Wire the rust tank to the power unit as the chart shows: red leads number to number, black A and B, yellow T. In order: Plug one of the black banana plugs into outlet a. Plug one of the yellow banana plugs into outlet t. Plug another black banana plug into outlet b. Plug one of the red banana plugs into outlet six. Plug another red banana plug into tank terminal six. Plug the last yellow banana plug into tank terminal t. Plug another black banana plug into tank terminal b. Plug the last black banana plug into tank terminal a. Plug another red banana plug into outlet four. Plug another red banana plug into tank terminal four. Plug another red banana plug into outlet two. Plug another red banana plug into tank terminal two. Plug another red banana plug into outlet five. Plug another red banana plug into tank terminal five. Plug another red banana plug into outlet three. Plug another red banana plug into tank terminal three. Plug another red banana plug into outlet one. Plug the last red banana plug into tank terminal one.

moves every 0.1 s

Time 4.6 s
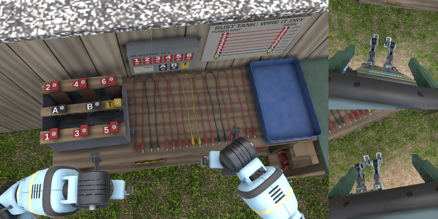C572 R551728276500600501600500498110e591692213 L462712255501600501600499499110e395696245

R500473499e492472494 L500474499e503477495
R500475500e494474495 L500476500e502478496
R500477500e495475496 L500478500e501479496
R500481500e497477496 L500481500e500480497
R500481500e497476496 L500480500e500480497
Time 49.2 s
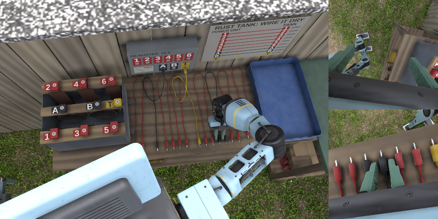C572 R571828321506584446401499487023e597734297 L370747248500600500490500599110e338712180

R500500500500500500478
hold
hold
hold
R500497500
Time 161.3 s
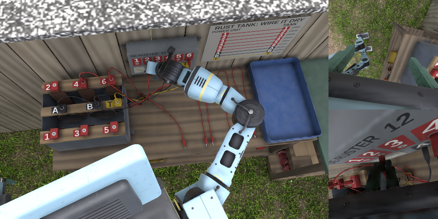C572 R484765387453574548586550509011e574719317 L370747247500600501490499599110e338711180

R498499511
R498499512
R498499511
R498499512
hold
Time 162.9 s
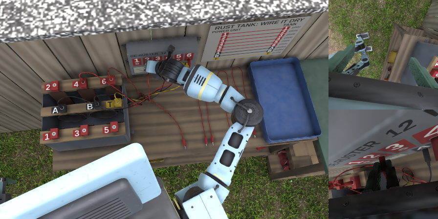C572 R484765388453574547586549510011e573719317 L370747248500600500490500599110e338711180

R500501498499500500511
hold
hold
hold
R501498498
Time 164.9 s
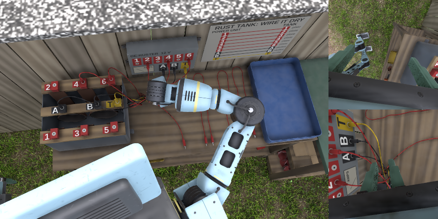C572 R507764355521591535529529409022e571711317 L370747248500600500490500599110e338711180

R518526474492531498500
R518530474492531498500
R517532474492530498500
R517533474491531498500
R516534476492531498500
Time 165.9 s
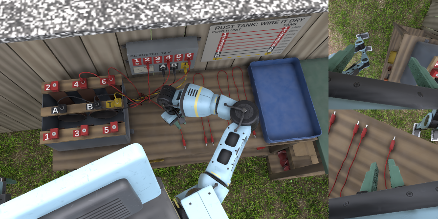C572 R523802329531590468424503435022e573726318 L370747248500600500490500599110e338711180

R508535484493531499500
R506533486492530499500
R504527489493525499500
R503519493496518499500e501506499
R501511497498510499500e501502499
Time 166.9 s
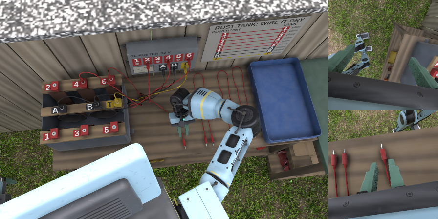C572 R526817323512584447403500477022e577733315 L370747247500600500490500599110e338711180

R503517486500499500500
R504521484
R503520488500499500500
R502517492
R500511496
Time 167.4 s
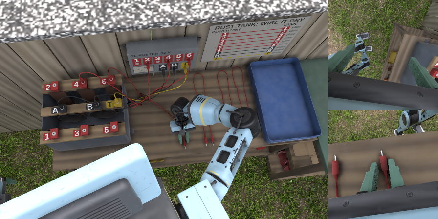C572 R527827316513584447403500476022e577737315 L370747248500600500490500599110e338711180

R500506499
hold
hold
hold
R500500500500500500478
hold
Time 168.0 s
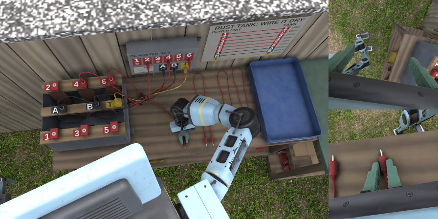C572 R527828316513584447403500475012e577738315 L370747248500600500490500599110e338711180

hold
hold
R500497500
R500492500
R499483500501500500500
R498472501502499502500
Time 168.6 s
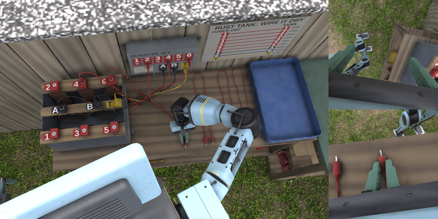C572 R527824316513584448403500475012e578736314 L370747248500600500490500599110e338711180

R495462502505497505500
R490454504508495507500
R483451506510494508500
R476452508510494509500e504482497
R470455511510494509500
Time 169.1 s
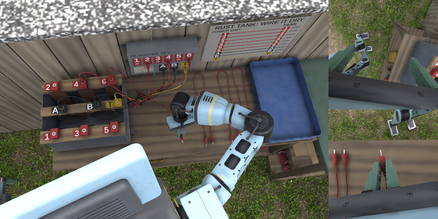C572 R521802318506592461406493467012e585727309 L370747247500600500490500599110e338711180

R465457512510494508500
R461459513510494508500
R459462515509494508500
R457463516509495508500
R456465516509495508500
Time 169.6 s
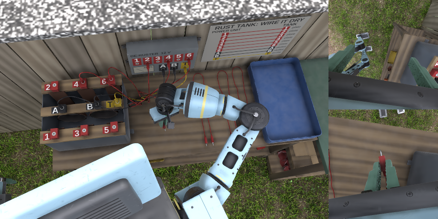C572 R498777326494598480413485454012e576720315 L370747248500600500490500599110e338711180

R454468516509495508500e471483514
R452469517509495508500e469481513
R452471518508495507500
R451473518508496507500
R450474518509496508500
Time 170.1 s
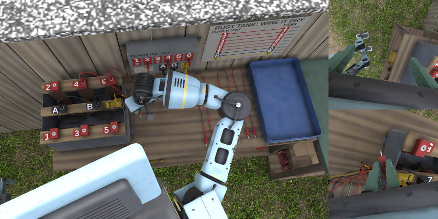C572 R472761335482598494420482443012e559711323 L370747248500600500490500599110e338711180

R449474518509495508500
R449476518509495507500
R449479519509495507500
R447480519509495508500
R447482520509496508500e460492500
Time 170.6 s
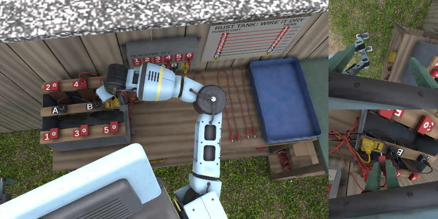C572 R444748345468594508428481433012e537706326 L370747248500600500490500599110e338711180

R446483520510495509500e461492498
R445485520510495509500e459497497
R445489520510495509500
R444491521511494509500
R444494521512494510500
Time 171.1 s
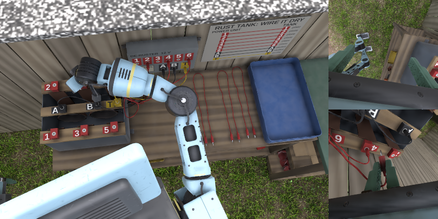C572 R417741355454587519437483424012e513705323 L370747247500600500490500599110e338711180

R445500521513494511500
R446507521514493512500
R449516520516492513500
R459525517516492514500
R471532513515492513500
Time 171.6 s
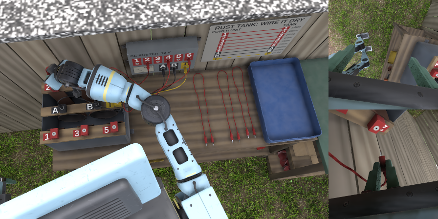C572 R386746366432566531453493412012e495717319 L370747247500600500490500599110e338711180

R483533510512494510500
R492531507507496506500
R497524505503498503500
R499517505
R500510503
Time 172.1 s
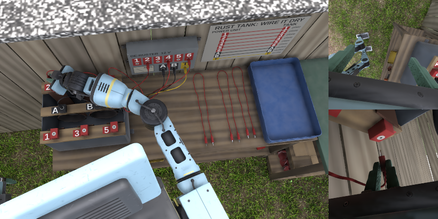C572 R380760369423554534460499409012e493728319 L370747248500600500490500599110e338711180

R500504501
hold
hold
hold
R501501500
R501502499
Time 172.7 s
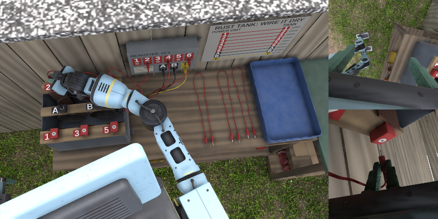C572 R381761370423555534459499409012e493729319 L370747248500600500490500599110e338711180

R501503498501500500500
R500504497
R500504496
R500504496
R501504497
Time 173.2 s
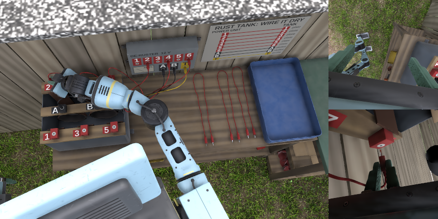C572 R381763368423554534460500409012e495729320 L370747248500600500490500599110e338711180

R501504498501500500500
R501504498
R500505499
R500505500
R500505500
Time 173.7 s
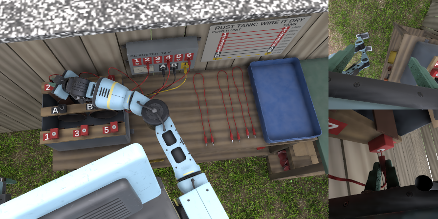C572 R381765367423553535460501409012e495730320 L370747247500600500490500599110e338711180

R500507500
R501508501
R501508501
R501510501
R501509501
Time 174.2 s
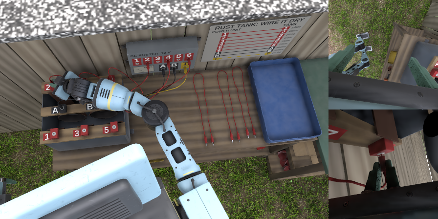C572 R381767367422553535460501408012e495731320 L370747247500600500490500599110e338711180

R501511501
R501513501
R501515501
R501516501
R501514501499500497500
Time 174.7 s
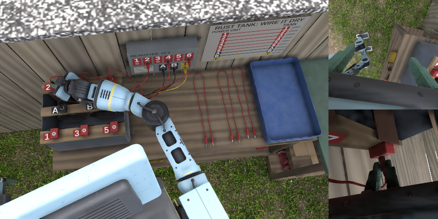C572 R381768367422552535460501408012e495732320 L370747247500600500490500599110e338711180

hold
hold
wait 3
R501507501
R501500501
R501498501
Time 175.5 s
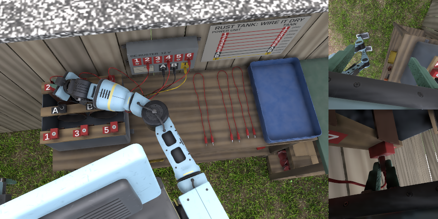C572 R381768367422553534460501408012e495732320 L370747247500600500490500599110e338712180

hold
hold
hold
R500500500500500500500
hold
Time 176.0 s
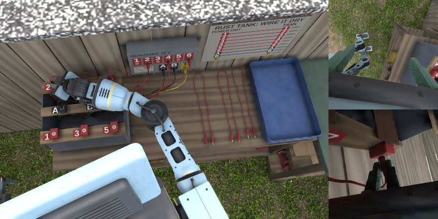C572 R381768367423554534460501408012e495732320 L370747248500600501490500599110e338711180

hold
hold
R501500500500500500511
hold
hold
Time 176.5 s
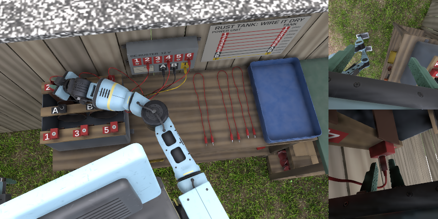C572 R381768367423554534460500408023e495732320 L370747248500600500490500599110e338711180

R503497499
R508492497
R514484495498501499500
R520477492495502497500
R526470491487504494500
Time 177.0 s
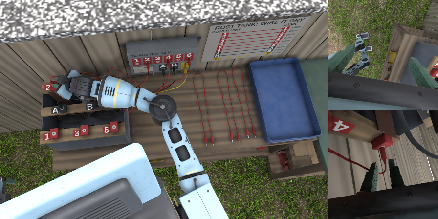C572 R388760365426558533458497409023e502727323 L370747248500600500490500599110e338711180

R531466490480506491500
R539468488475506488500
R548474486473506487500
R554481486474506487500
R559488487476506487500
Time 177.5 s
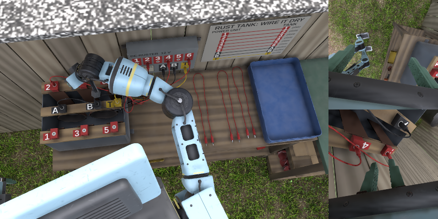C572 R413746358444582509443469424023e513714325 L370747247500600500490500599110e338711180

R561495487478505488500
R561501487481504489500
R561505488482503489500
R561508488483503489500e537501501
R560512488485503489500e538502499
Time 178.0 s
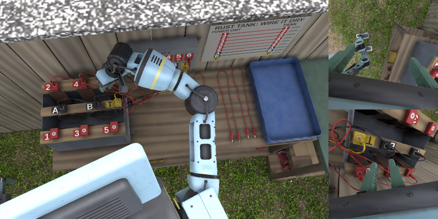C572 R446748352461591484430460441023e533713327 L370747248500600500490500599110e338711180

R560513488487503490500
R559515488487503491500
R559518489488502491500
R558520489489502491500
R557521489490503491500
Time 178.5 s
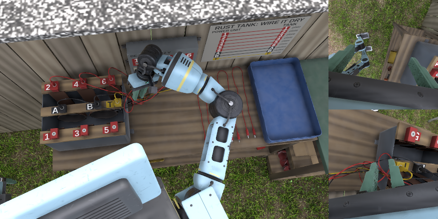C572 R478757346475591467420461454023e555718325 L370747248500600500490500599110e338711180

R557523489491503491500
R556525489492502491500
R554525489493502491500e533507485
R553526490493503491500
R552527490494503492500
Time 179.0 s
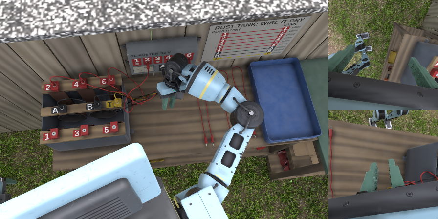C572 R505769341487589456413468462023e574723317 L370747247500600500490500599110e338712180

R552529489495503492500
R551532489495504491500
R548533489496504491500
R546535489497504491500
R545537489497504491500
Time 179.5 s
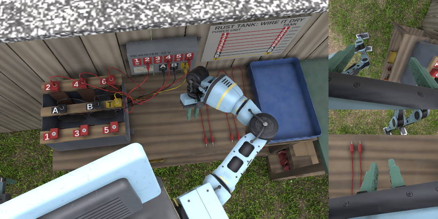C572 R535789334498586449406482472023e588729307 L370747247500600501490500599110e338712180

R543541488498505491500
R538543488498506491500
R531544488499507490500
R523542490499507490500e501505498
R515533492500505493500e498502502
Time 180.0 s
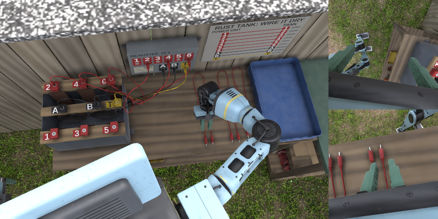C572 R552810328506584446402496483023e593733302 L370747247500600500490500599110e338711180

R507521495500503496500e498503502
R502511498500502498500
hold
R500500500
hold
hold
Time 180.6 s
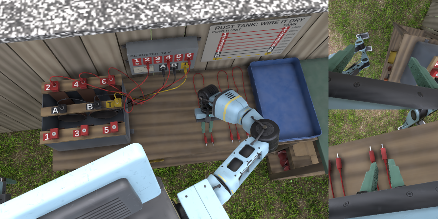C572 R554816327507584446401500486023e592734303 L370747247500600500490500599110e338712180

R500505496
R501510491
R502516486
R501519484
R501518488
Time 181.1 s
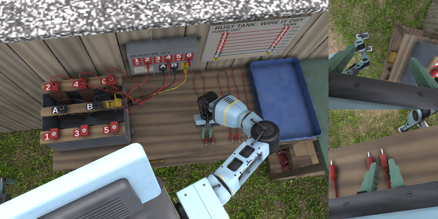C572 R554823321508584446401500486023e593736301 L370747247500600500490500599110e338712180

R501515493
R500512496
R500508498
R500505500
R500502500
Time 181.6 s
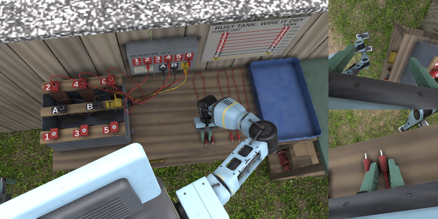C572 R555828320507584446401500486023e592737302 L370747248500600500490500599110e338712180

hold
hold
R500499500501500500478
hold
R500500500
hold
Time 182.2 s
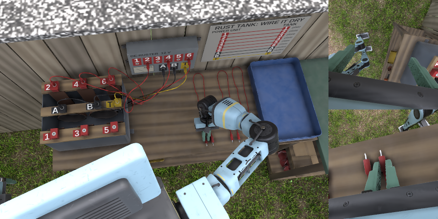C572 R555828319507584447401500486011e593737302 L370747247500600500490500599110e338712180

hold
R500496500
R500490500
R500481500501497501500
R500474500502493503500
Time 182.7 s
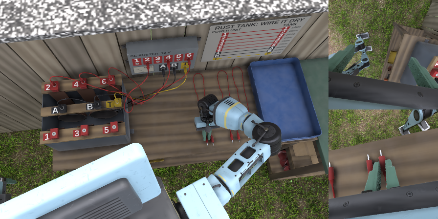C572 R554822320508585448401499483011e594736300 L370747248500600500490500599110e338712180

R498469502505486505500
R496468504507478507500
R494468506508473508500
R492468508508472508500
R490468510507471507500
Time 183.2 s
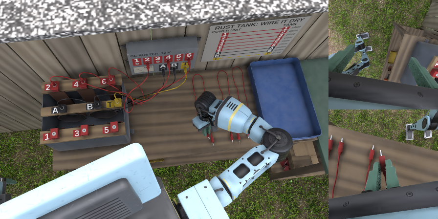C572 R551804323515593466420492441011e600731294 L370747247500600500490500599110e338712180

R489469512507471506500
R488470514506471506500
R487472515506470506500
R485473517506470505500
R485473518505470505500
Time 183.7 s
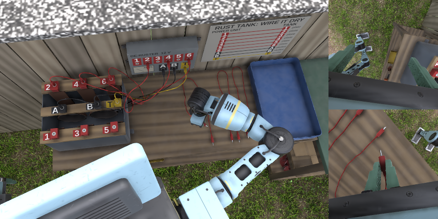C572 R544788331519597488466495406011e599729295 L370747247500600500490500599110e338712180

R485474519505470505500
R484476520506470505500e496492507
R484478520506471505500
R483478522506470506500
R484480522506470505500
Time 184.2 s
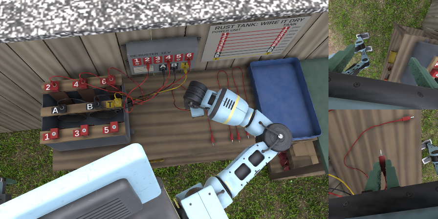C572 R535775342510599508522505403011e596726298 L370747247500600500490500599110e338711180

R484481523508471505500
R485484524509471506500
R485485524509471506500
R486487524510472506500
R486489525512472506500
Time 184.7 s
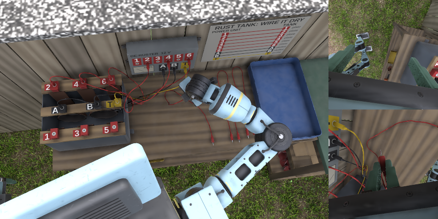C572 R527767356491596526568525431011e596725299 L370747248500600500490500599110e338711180

R487491526514472506500
R488493526515473506500
R490496526516475505500
R491498526518475505500
R492501526519477505500
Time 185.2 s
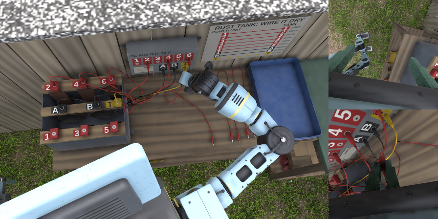C572 R521764369468585541587544476011e598726296 L370747248500600500490500599110e338711180

R493503526519480504500
R493504526515485503500
R492504525510491502500
R493503519505496501500
R495501512e494497509
